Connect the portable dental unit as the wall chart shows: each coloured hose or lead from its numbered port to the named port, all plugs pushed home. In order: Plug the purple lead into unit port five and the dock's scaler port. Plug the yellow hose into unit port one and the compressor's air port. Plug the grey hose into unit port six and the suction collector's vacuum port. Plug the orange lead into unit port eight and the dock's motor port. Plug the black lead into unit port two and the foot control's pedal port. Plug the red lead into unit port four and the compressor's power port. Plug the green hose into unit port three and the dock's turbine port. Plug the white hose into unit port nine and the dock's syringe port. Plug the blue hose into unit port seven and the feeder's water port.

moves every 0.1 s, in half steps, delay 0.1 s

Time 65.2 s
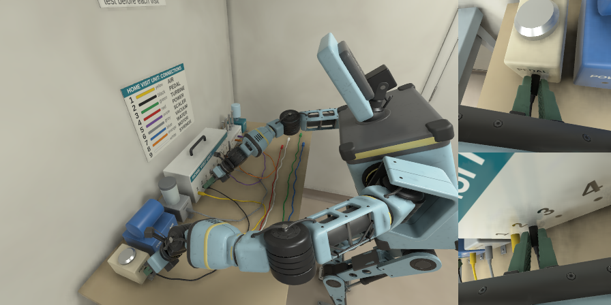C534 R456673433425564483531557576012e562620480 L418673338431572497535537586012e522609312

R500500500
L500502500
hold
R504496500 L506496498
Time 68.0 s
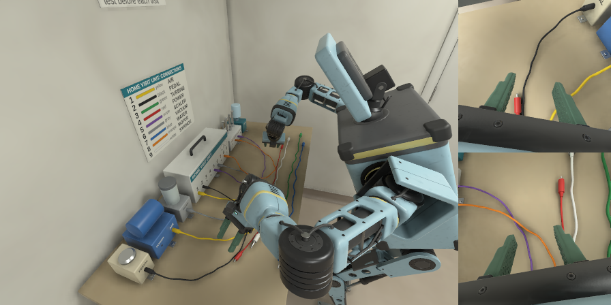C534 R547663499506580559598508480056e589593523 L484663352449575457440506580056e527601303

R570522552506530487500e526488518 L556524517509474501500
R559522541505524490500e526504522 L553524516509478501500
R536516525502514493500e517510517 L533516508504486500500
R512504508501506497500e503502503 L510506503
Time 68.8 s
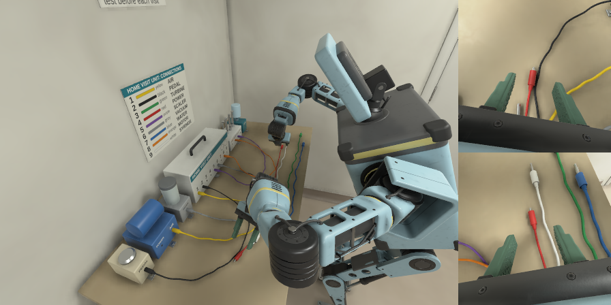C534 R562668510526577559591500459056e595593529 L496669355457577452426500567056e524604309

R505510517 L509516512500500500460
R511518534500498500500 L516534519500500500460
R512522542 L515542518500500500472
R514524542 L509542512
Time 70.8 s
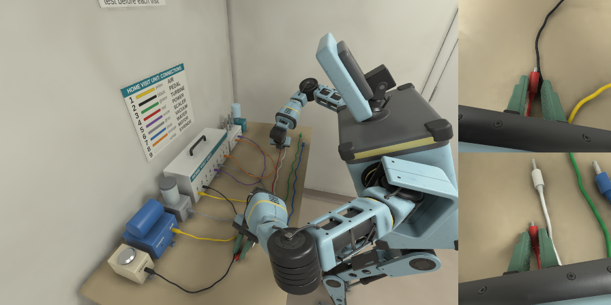C534 R566681522526576560592500460013e600600534 L492681352456577453426499567015e524609308

R498506501498500501500
hold
hold
R494476496 L500478496
R487444490498496501500 L497446499499504496500
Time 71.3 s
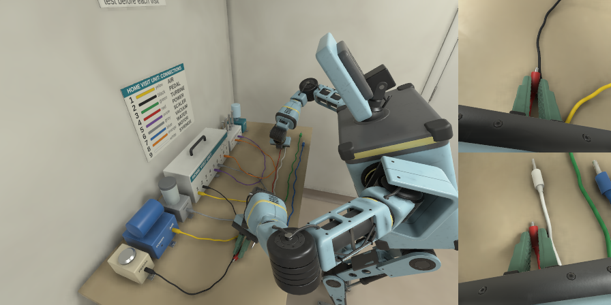C534 R566681522526576559592500460013e601600534 L492682352456577453426499567012e524609308

R473422481499484503500 L489424504500518500500
R460420470500470504500 L481422505500530500500
R448428460500466504500 L470430505500532500500
R436438452498464505500e478458472 L463438504500530500500e524472473
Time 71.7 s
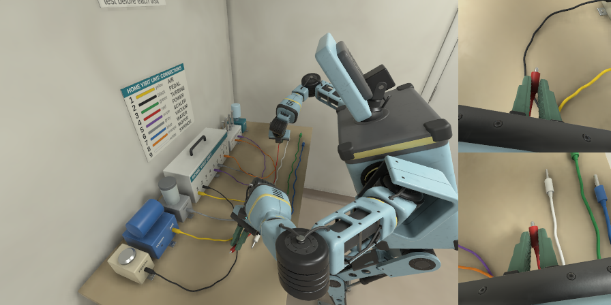C534 R560667518517577561596502472013e602592533 L490667352452577458435500576012e527604302

R428448449498464505500e472462466 L458448502500530500500
R425456446498464505500e469470465 L456456502500528500500
R421466441498462505500 L453466501500526500500
R418472438498462505500 L449472503500524500500
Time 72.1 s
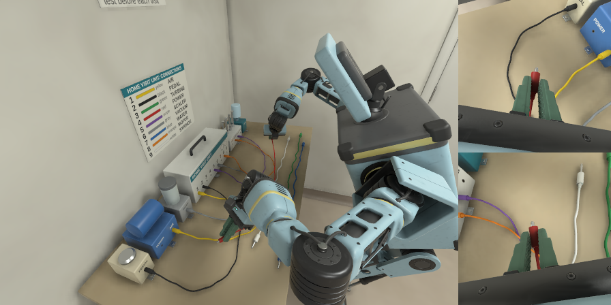C534 R545655506497579562600505499013e596584526 L481655353443577470454500589012e532599297

R418480438498464505500 L449480501500524500500
R416484439498464505500 L449484501500524500500
R415488437498462505500 L449488501500524500500
R417492436498462507500e468498463 L449492501500522500500
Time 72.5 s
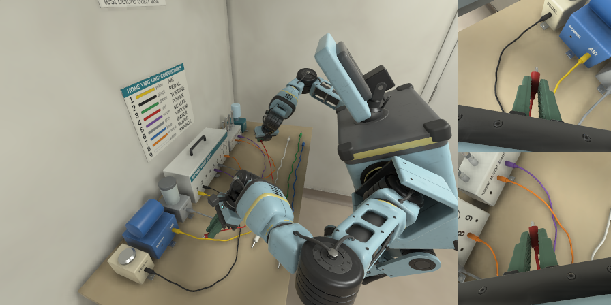C534 R529650494480579558597508523013e587583517 L471651353439577480469500595012e534599294

R418498438498464507500e468502461 L449498501500522500500
R417502436498464505500e466512462 L449502501500524500500
R416508434498462505500e466518462 L449508501500524500500
R417512436498462507500e470522467 L451512500501524502500
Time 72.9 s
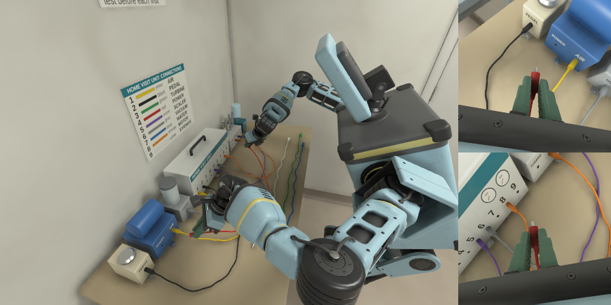C534 R511649480462579548586512549013e579584509 L459649353437577491486500599012e534600294

R419520435498462505500e469528465 L451520500500524500500
R421526436498464505500e468534463 L451524502502524499500
R425538439496464506500e470540467 L454536503502526499500e491508510
R427546445497462508500e474544472 L456544502500530500500
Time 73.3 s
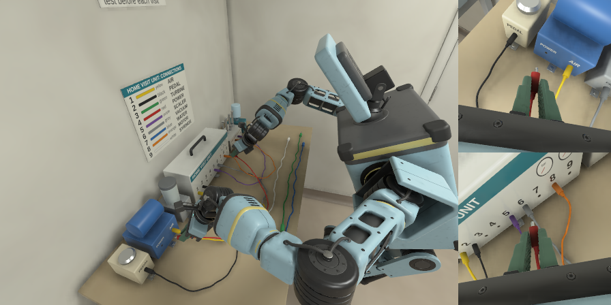C534 R490653463446578532566516573013e572590500 L447653354436577504507500600012e533602295

R433560451498462505500e477552475 L459556505500532500500e493512505
R445572459498466505500e480560478 L466568507500532500500e482522515
R458566476498474505500 L471562509500526500500
R472564489499484503500 L481560507500518500500
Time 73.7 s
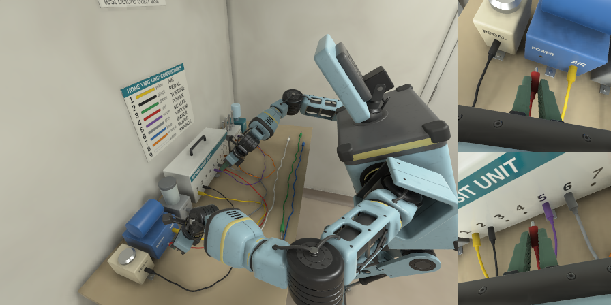C534 R477663453437576516546519587013e567601493 L439663354438577517526500596012e530605298

R487540499 L491536506
R498512501500498500500
hold
L502500499
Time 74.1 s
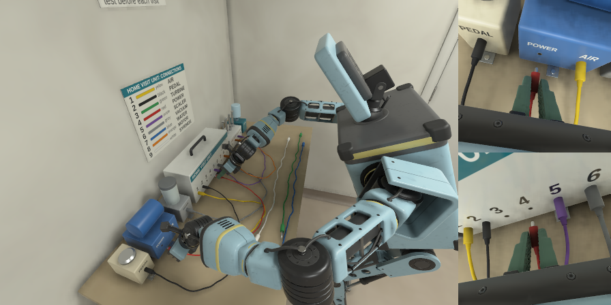C534 R472673450434575509536520591013e565607492 L435673356440577524537500593012e528609301

hold
hold
R499502503
L500500500
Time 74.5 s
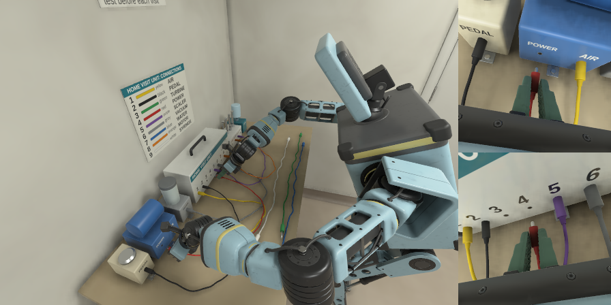C534 R472673451435575509536520591013e565607492 L435673355440577523537500593012e528609301

hold
hold
R491500504 L487500505500504500500
R479500506 L478500509500508500500
R477502507 L478502509
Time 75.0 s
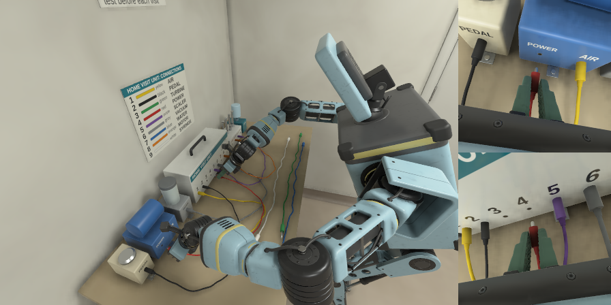C534 R471673451435575509536520591013e565608491 L434673356440577524538500593012e527609301

R483500507 L483502507
R485498506501500502500 L483498507
R485500506 L483498507
R483502507 L484500508
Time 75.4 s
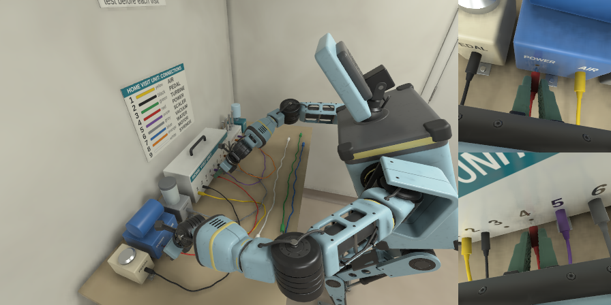C534 R467673453435575509536520591013e564610489 L430673357441577525540500592012e525610305

R480502510 L481502507
R478504511 L478502509
R475504512 L475504512
L477504511
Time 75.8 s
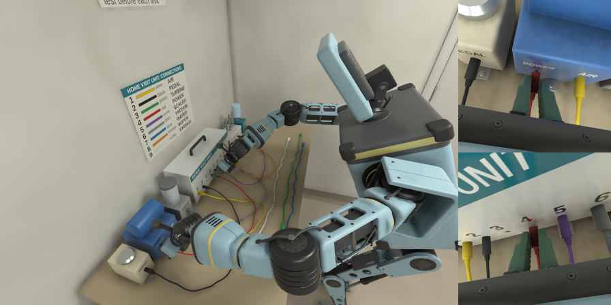C534 R465673453435575509536520591013e564611487 L428673358442577525540500592012e523610308

hold
R482504509
hold
R482504509
R484504508
R491504504501500502500 L491502504501500502500
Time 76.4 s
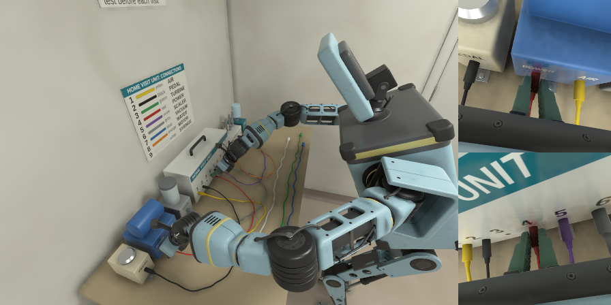C534 R464673453435576509536520591013e564612487 L427673358442578524539501592012e523611310

R496502501500500500514 L496502500500500500514
R498502501 L497502499
hold
hold
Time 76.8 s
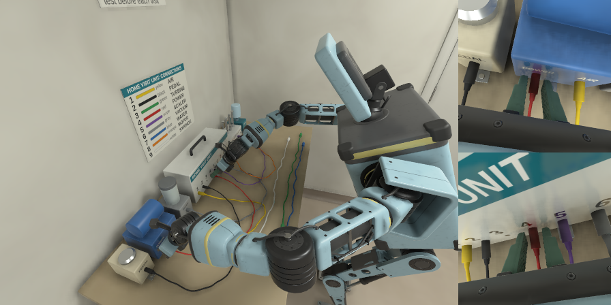C534 R464673454436576509536520591027e564611487 L426673358442578524539501592026e523610309

R506494500 L506496498
R523476504e509470522 L520478496500498500500e509480479
R543458511500504500500e516450541 L538458494500494500500e520468464
R568454525501516497500 L555454493500482500500e525466460
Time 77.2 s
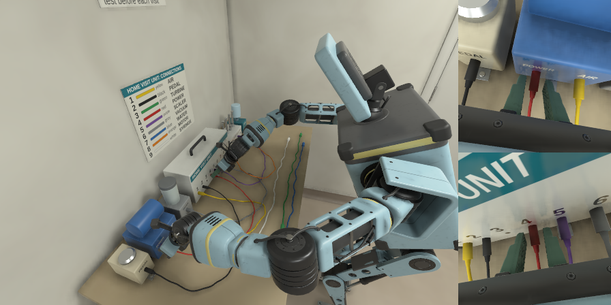C534 R466671454435576509536520591027e565609489 L428671358442578524539500592026e524609307

R583462536500528496500 L565464496498470501500
R589468545500534496500 L569468501499464503500
R594480553502536495529 L572478502500460500530
R594482558502536495500 L571482504500460500500
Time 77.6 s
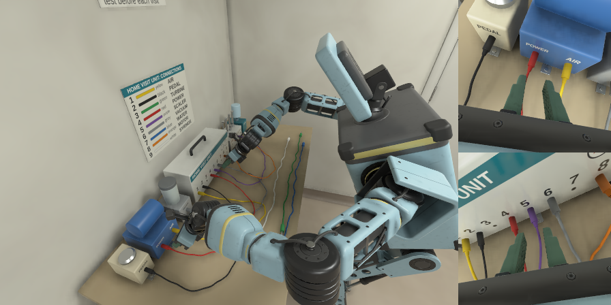C534 R483663461439577521552519583027e571597500 L442663357438578512521501598026e530603299

R596486559502536495500e532468539 L572486508499462503500
R598490563502536495500e535468540 L572490508499464503500e500490506
R596492563502536493500e537476539 L572492508500464500500e492488512
R594494564502536493500e537480539 L570492513500464500500e489486521
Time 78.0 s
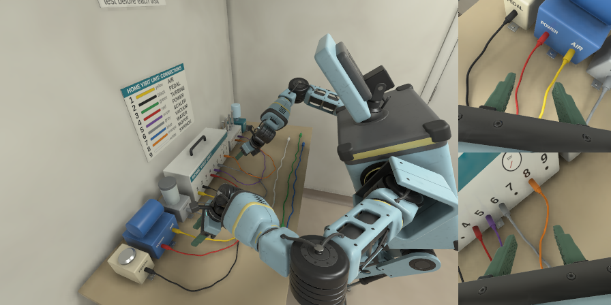C534 R504659474449578537573516567056e578590510 L458660359436577495492501600056e531601297

R595500566503536492500 L570498513500466500500e484492526
R595498566502536495500 L570498513500466500500e482492531
R595498566502536495500 L570502513499466498500e480492536
R595502568502536493500 L569502516499466498500e477492541
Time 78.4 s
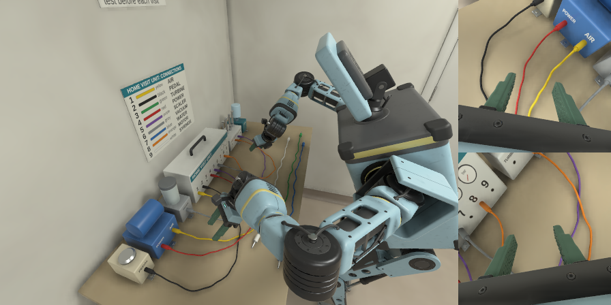C534 R524658488464579550588512546056e587586519 L474658362440577479466500594056e528599302

R594502568502536493500 L569500516498466501500e477492541
R594500569504538494500 L569500518498466501500e476494548
R595504568504538494500 L569506518499466498500e477492552
R594504568502536495500 L569508518499468498500e481478555
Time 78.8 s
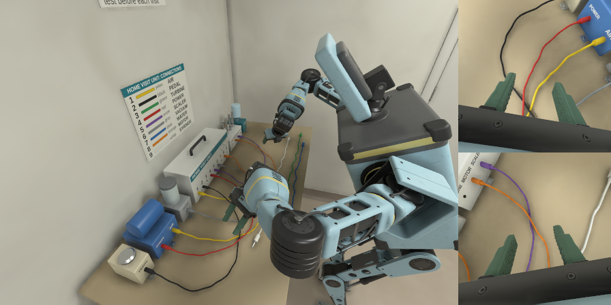C534 R545658503482579558598508520056e599586529 L489658365447577464444500583056e524597311

R594508568502536493500 L569508518500468500500e484468564
R591508567502536495500 L569508518500466500500e488464567
R592512565502536495500 L571512517500464500500e490464568
R591516563502536493500 L574514518500464500500e491478570
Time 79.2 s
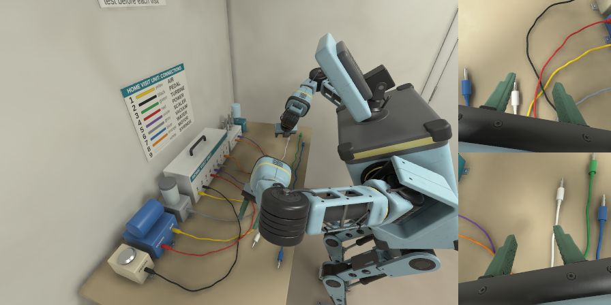C534 R565660518501578562600504493056e614589538 L504660369458577452425500566056e520591324

R589518562502534495500 L576518519500464500500e493480569
R579522553502530495500 L571524517500468500500e493492559
R566524543502524495500 L562524514500472500500
R537514524501514497500 L537516507499484498500
